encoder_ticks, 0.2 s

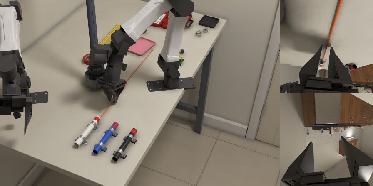R joints 3 -45 164 -10 91 -10, 355 -298 910, 95 2 -31, -8 98 -18, 75. L joints 78 -8 136 33 107 39, 137 51 818, 35 -24 -91, 58 81 0, 22. Camera 1327 -48 1836, -76 13 -64, 17 99 1
2080,1532,3911,1930,3088,1931,75,2932,1956,3600,2420,3262,2496,22

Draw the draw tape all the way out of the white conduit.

2080,1532,3911,1930,3088,1931,75,2908,1976,3571,2421,3252,2468,22
